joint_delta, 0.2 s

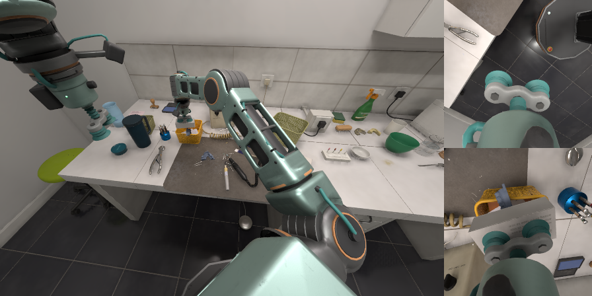R joints 118 7 12 51 24 -54 9, 747 -297 155, 18 -1 -98, 52 85 9, 0. L joints 156 -4 54 77 61 -75 59, 460 -11 417, -1 -7 -100, -92 38 -2, 40. Torso joints 561. Camera 114 -50 605, 56 -44 -71, -62 -79 0

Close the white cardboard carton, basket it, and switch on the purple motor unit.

R417495464336464425485500 L500501501501500500500500
